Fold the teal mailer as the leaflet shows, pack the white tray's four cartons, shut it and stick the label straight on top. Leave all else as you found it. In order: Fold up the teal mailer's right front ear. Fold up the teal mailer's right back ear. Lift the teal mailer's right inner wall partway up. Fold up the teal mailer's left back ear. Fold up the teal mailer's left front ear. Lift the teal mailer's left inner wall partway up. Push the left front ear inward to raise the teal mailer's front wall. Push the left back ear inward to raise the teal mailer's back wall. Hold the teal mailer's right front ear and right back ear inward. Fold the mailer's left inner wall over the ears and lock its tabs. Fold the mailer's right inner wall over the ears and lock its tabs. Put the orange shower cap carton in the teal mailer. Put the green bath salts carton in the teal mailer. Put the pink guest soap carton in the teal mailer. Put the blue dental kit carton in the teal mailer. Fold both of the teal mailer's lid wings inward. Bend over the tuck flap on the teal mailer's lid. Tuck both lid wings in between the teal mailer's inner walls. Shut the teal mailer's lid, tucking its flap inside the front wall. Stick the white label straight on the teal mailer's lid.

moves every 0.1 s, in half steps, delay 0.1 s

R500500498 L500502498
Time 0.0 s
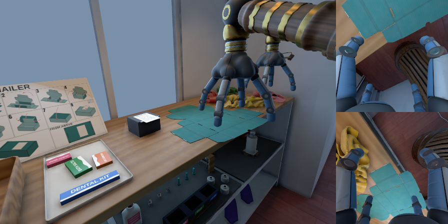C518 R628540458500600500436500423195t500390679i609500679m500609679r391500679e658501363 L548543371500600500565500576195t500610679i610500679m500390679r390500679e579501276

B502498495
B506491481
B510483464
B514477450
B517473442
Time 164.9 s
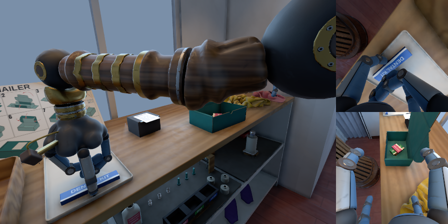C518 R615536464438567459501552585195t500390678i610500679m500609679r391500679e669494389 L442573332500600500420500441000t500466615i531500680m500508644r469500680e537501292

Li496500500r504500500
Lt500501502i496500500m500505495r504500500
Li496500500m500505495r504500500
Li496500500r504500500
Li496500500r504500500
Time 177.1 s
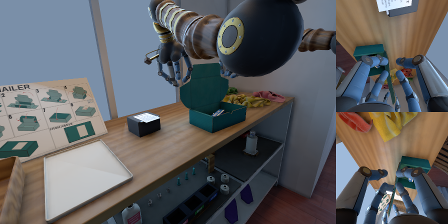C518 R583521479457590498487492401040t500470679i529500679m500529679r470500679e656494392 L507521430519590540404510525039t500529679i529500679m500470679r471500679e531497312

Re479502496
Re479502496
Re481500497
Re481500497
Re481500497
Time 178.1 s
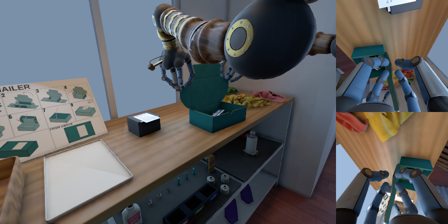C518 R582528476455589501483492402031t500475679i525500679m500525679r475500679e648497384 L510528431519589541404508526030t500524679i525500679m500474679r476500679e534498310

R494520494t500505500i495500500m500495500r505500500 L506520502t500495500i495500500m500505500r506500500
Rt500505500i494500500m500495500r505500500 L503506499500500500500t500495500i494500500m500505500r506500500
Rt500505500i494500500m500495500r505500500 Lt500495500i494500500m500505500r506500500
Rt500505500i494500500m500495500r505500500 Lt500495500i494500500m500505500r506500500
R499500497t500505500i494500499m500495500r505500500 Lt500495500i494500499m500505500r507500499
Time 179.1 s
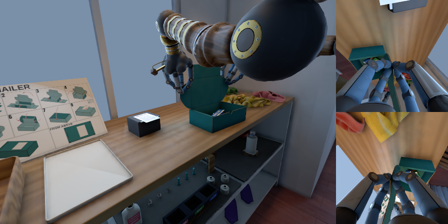C518 R580532475455589502480492402007t500486680i514501679m500513679r485499679e648498381 L512532431517589542403508523007t500513679i516500679m500486680r486501680e535498309

R509502479493534500500t500521486i471499480m499472480r528501481 L514500483497466493500t500479486i471501481m499528480r531500479
R507500478493536500500i473498481r525502483 L515502484496464495500i473501482r529500480
R505502477493538500500m498473481 L516502487496464495500m497527481r528500481
R504502479491536499500t500519488 L517502489495464492500
R501502479492536497500i474498482 L518502488495464492500t500481488
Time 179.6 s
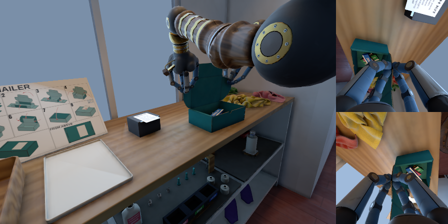C518 R583532470457590510449485415003t500489678i512501678m501512678r489499677e649500371 L515532427509590543402515489003t500511678i512499678m502488678r490500678e541500303

R498502477492536497500 L518502490494464494500
R498502477492536497500 L518502490494464494500
R498502477492536497500 L520502491494464494500
R496502476489536498500 L522502493493464493500
R495502478491536496500 L522502495493464493500t500481487i475502483m496527481r527500482
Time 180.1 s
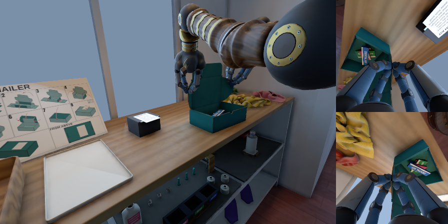C518 R583532465465592517422481440003t500489678i512501678m501511678r489499677e649501364 L520532425500592539413519455003t500511678i512499678m502488678r490500678e544501301

R493502478491536496500 L521502497493464493500
R491504480491536496500m497474482r523502485 L521504497493466493500
R491504480492534497500 L520504499494464494500
R490504479494534498500 L520504499495464497500
R490506479494536498500 L522506500495464497500
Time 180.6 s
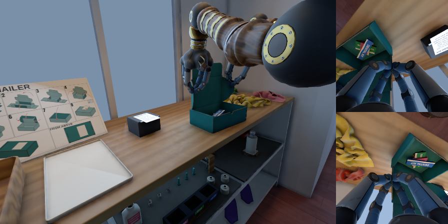C518 R581532460473594520406480472003t500489678i511501678m501511678r489499677e648502361 L525532424493594533435520426003t500511678i512499678m501488678r490501678e545500304

R489506481494538498500 L522506500496464495500m495527481r526500482
R488506482496538499500t501519487i474496482 L521506501499464494500
R487506484497536501500 L518506505501464496500
R487506484497536501500 L518506505498462496500
R489508483496534502500 L518508502501464496500
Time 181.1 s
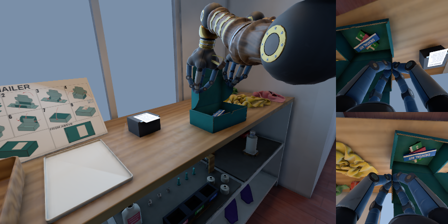C518 R579532456481595525403479508003t500489678i511501678m501511678r489499677e648502358 L530532425485595528466522409003t500511678i512499678m501488678r490501678e546500306

R493512481501530506500t501519487m497474481r522503485 L518512498506470499500
R499518476510522511500 L519518489514478504500
R510528471519508515500 L518528476523492513500t501480487i476503484m494526481
R518534469527498517500 L518534469528502519500
R520538470531494518500t501519487i474495482r521503486 L516538468529506521500
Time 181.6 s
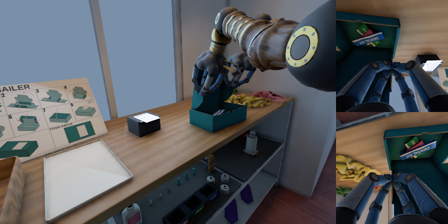C518 R579536451477590538409467523003t500489678i511501678m501511677r490499677e651502346 L534536422475589537483533407003t500511678i512499678m501489677r490501678e550501299

R519542474534494517500e547480380 L512540470529506521500
R517546478534494517500e561476399 L509544475529506521500
R517548478532494516500e560472415 L508548477530506524500
R518550480533494515500 L511548476530506524500
R515548484532496516500 L510546478529504521500
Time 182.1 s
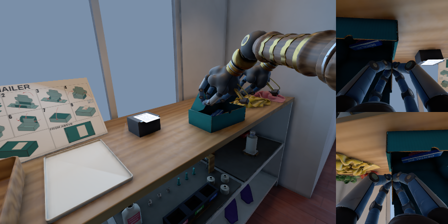C518 R583545445461568562415447505003t500489678i511501678m501511677r490499677e665497316 L537545416460568561469553421003t500511678i511499678m501489677r490501678e562502271

R512544486528498516500t501519487m496474482r520504487 L506542483524502518500m493526482
R508534488520498510500t501519487 L508532488517502514500
R506520494509500504500t501519487 L504520493
Rt501519487i474494482 L502510497502500501500
R501506498t501519487 Lt501479486i477504485m493526482
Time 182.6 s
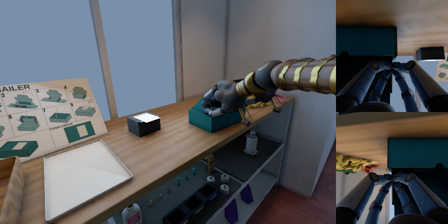C518 R585551443454551573421439492003t500489678i511501678m501511677r490499677e672493306 L539552413454551572460561431003t500511678i511499678m501489677r490501678e567499260

R501506498t501520487m495474482
R502508497500500500500t501512493i484496490m497484490r512503493 L499506497500500500500t500487492i485503491m496516490r516500490
R504512493503500502500t500502499i497499499m500497499r502500499 L501510491503500502500t500498499i497500499m499503499r503500499
R505512489t500499500i501500500m500501500r499500500 L504510491503500502500t500501500i501500500m500499500r499500500
R503504492497500498500t500499500i501500500m500501500r499500500 L503502495498500499500t500501500m500499500r499500500
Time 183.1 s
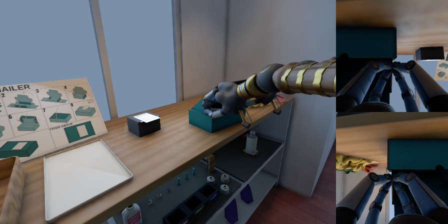C518 R585552442453549574422438491005t500488679i513501679m502512678r489499677e672492306 L539553412453549573459562432005t500513679i513499679m501488678r489502679e568499259

R500496500493500496500t500499499i501500499m500501499r499500499 L500494500493500496500t500501499i501500499m499499499r499500499
R498492503492500495500t500498499i502500499m500502499r498500499 L498490503492500495500t500502499i502500499m499498499r498500499
R498490503490500493500t500492500i507499500m499508500r492501500 L498490503490500493500t500507499i507500499m499492499r492499499
R498490503490500493500t500484500i513499501m499515501r483501501 L498490503490500493500t500512500i510501501m499487500r487499500
R500486500492500495500t500485500i513499501r484501502 L503482492492500495500t500509500m499490501
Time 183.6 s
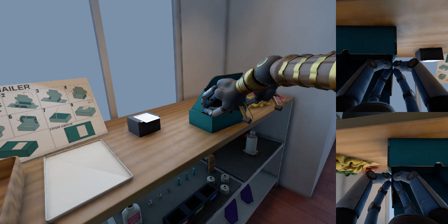C518 R585550442456556570419442496017t500481678i518501678m501518677r483499677e671492306 L539550412455556570462559428017t500519678i517499677m501482677r483501678e567499260

R506484487t500492500i510500500r490501501 L519466464t500504501m500495502r493499501
R515478474i505500500r497500501 L518460447497496493500r498499500
R520474465 L486474448496490481500i501500500r500499500
R519470464499502502500 L453492462493484471500m500501500
R510466466495506504500e517482470 L436506477491482470500
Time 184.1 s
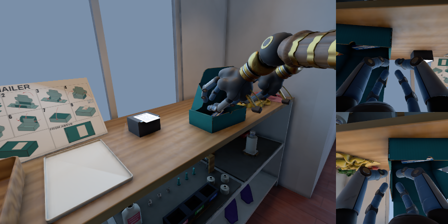C518 R589544436457559568418443497040t500470678i529500679m501529679r470500679e674490302 L539543402459565565473559424031t500525679i524500679m500475679r475500678e569497253

R504466469491508503500e518486480 L431512486491482470500
R498466470488510504500e512492489 L434512495492482468500
R491468473490512505500e508496495 L441510507490482467500
R489470476490512505500e508500503 L447508523490482467500
R490470479487512506500e502500504 L453508539490482467500
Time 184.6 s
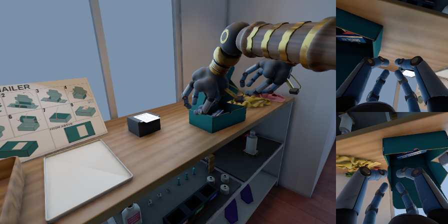C518 R589534428460563566421440510040t500470678i529500679m501529679r470500679e677487297 L522546400471580552504556417030t500525679i524500679m500475679r475500678e567500261

R487470480487512506500e495502504 L460510550489484469500
R485470483487512506500e497508512 L462510554489484469500
R481468485487512506500e494512520 L462508554492482468500
R479466489488512504500e487514523 L462506554492482468500
R478466490488512504500e488520533 L462508554490484467500
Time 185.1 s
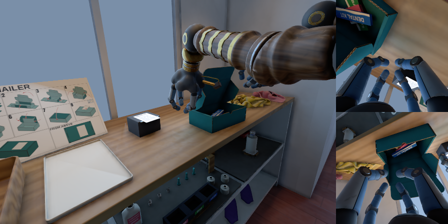C518 R585525423464570562427438527040t500470678i529500679m501529679r470500679e677488299 L511548414489590542534543416030t500525679i524500679m500475679r475500678e554503286

R474464492487512506500e487524542 L462508554490484467500
R472462496487512506500 L466508556492484468500
R471462498487512506500 L473510556492482468500
R472464499487512506500 L487512556492482468500
R472466499487510506500 L506516561492484468500
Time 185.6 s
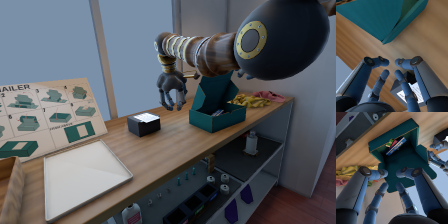C518 R577515421468575558434439544040t500470678i529500679m501529679r470500679e671494309 L503551430512594533558520421030t500525679i524500679m500475679r475500678e537498310

R473470501488510504500 L522520565492484468500
R473476509488512504500 L534524565494482470500
R472482513487512506500 L538526566493482471500
R474486514487512506500 L543528566493482471500
R475490517488512507500 L551528569494484470500
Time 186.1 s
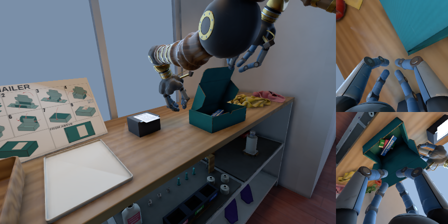C518 R569507423471580552443442558040t500470678i529500679m501529679r470500679e660499324 L511557449535589529573494432030t500525679i524500679m500475679r475500678e527489331

R474492519488512507500 L560532565495486475500
R476492515488510504500 L574536555499490487500
R481494514490508505500 L583536545501496496500
R485496512492506505500 L575532535
R490496508493504503500 L557524523
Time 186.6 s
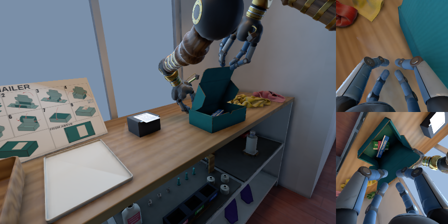C518 R563505428472584546453446570040t500470678i529500679m501529679r470500679e652502339 L530566465546584528576478439030t500525679i524500679m500475679r475500678e527478349

R494498501 L529514507
hold
hold
hold
L501502498
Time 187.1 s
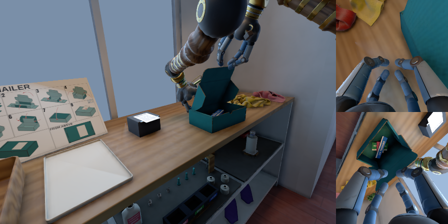C518 R561505428471585545454447571040t500470678i529500679m501529679r470500679e650502343 L535568467546584529577479439030t500525679i524500679m500475679r475500678e530476352

R500500500500502500500
R486500517 L508500488
R470500538500502500500 L514500475500502500500
R472514536 L511502479
R483532522
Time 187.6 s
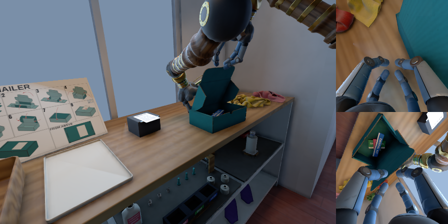C518 R557505434472585545455447572040t500470678i529500679m501529679r470500679e648502349 L537568464546584529576479439030t500525679i524500679m500475679r475500678e531479348

R496528509
hold
hold
R501500496 Lt500500499
hold
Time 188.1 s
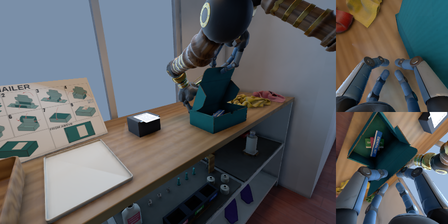C518 R556509436472585545455447572040t500470678i529500679m501529679r470500679e647502350 L537568464546584529576479439030t500525679i524500679m500475679r475500678e532480347

hold
hold
L503500499
Lt500500501
hold
Lt500500501
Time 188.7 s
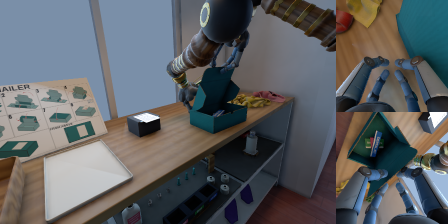C518 R556509436472585545455447572040t500470678i529500679m501529679r470500679e647502350 L537568464546584529576479438030t500525679i524500679m500475679r475500678e532480348

hold
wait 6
Re505500510
hold
hold
hold
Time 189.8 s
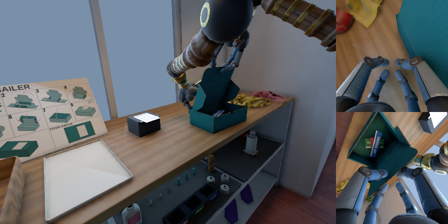C518 R556509436472585545455447572040t500470678i529500679m500529679r470500679e648502351 L537568464546584529576479439030t500525679i524500679m500475679r475500678e532480348

hold
hold
hold
Re503500509
hold
hold
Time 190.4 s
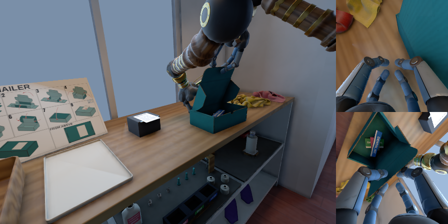C518 R556509436472585545455447572040t500470678i529500679m500529679r470500679e648502352 L537568464546584529576479439030t500525679i524500679m500475679r475500678e532480348

hold
hold
hold
hold
R501502498m500499500r501500500e503502509
Rt500506500i494500500m500494500r506500500
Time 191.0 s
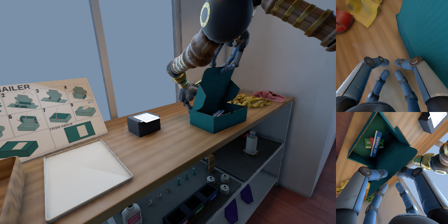C518 R556509436472585545455447572040t500470678i529500679m501529679r470500679e649502352 L537568464546584529576479439030t500525679i524500679m500475679r475500678e532480348

Rt500511500i489500500m500488500r512500500
Rt500511500i488500500m499488500r512500500
R502502497t500501500i498500499m499498499r503500499
Rt500505495i491500493m500491493r509499493
Rt500512491i483499487m500483487r518499487
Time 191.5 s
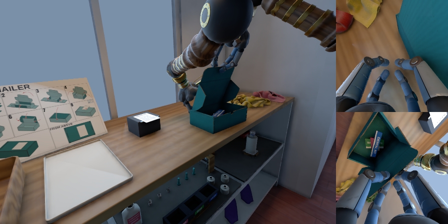C518 R556510436472585545455447572022t500478679i520501678m500519678r481501678e650502353 L537568464546584529576479439030t500525679i524500679m500475679r475500678e532480348

Rt500516489i478499485m500478485r522499484
R501502498502498501500i485499490m500485490r516499489
R503502495503498502500t500514492i486500492m500486492
R510508485512500508500r514499492
R516516472522500514500
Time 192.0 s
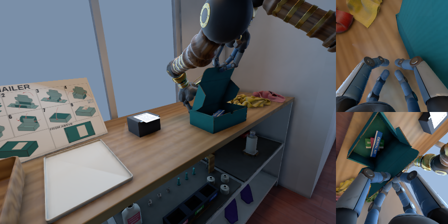C518 R556510436471584546455445571010t500481676i511500672m500510672r489501672e651503353 L537568464546584529576479439030t500525679i524500679m500475679r475500678e532480348

R521520464528500519500 L502500497
R523524465534500522500t500514492m500486491
R522526467533500522500i486500491r515499490
R519530467533500522500
R520536470535500520500
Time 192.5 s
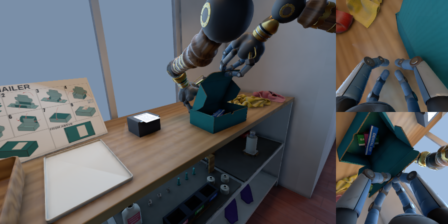C518 R561514428458562567467421552008t500483675i510500672m500510672r490501672e679499341 L537568464546584529576479438030t500525679i524500679m500475679r475500678e532480348

R520542470535498520500
R517544473532498521500m500485491e560472467
R513542477528498519500t500513493e538480475
R508544484527498517500r515499491e520490487
R505546489525500516500i486499491m500484490e512496510
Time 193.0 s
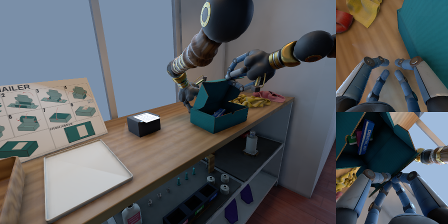C518 R565522423450531581484405526008t500483676i510501672m500511673r490501672e697492331 L537568464546584529576479438030t500525679i524500679m500475679r475500678e532480348

R503546492526500515500t500514491i485499491e508502539
R499548497528498516500r516498490e497508553
R496550502528498519500m500483489e482514550
R494548506525498516500
R494542506518498512500
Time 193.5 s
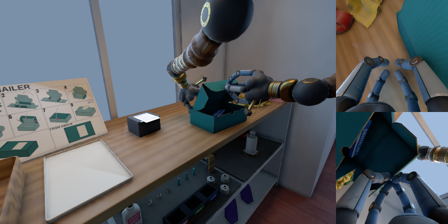C518 R564532424447499585501400499010t500482677i510502672m500511673r490502673e696494341 L537568464546584529576479439030t500525679i524500679m500475679r475500678e532480348

R496528499508500505500
hold
Rt500516490m500482489
R500506500
hold
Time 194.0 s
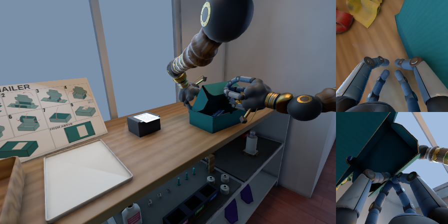C518 R563535424447490584505401492011t500482677i510502672m500512673r490502672e691496345 L538568464546584529576479439029t500524679i524500679m500475679r475500678e532480348

Rt500494499i495498500m500510505r505498500 Lt500501499
Rt500493499m500505500
Rt500493499i495498499m500506501r505497499
Rt500492499i495496499m500508502r505495499
Rt500492499i498497500m500510504r505493499 Lt500502501
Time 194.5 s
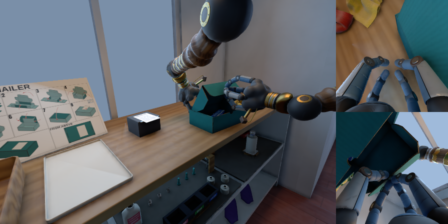C518 R563535425447491584505400492026t500474676i508502674m500519675r492502674e691496345 L537568464546584528576479439029t500524678i524500679m500475679r475500678e531480348

R500504500500500500500t500490500i500499501m500510503r503496500
Rt500486503i502500502m500509503r499499502
Rt500487503i502500502m500509502r498499502
Rt500492502i502500502m500509502r496499503 Lt500501501
Ri501499502m500509502r495498504
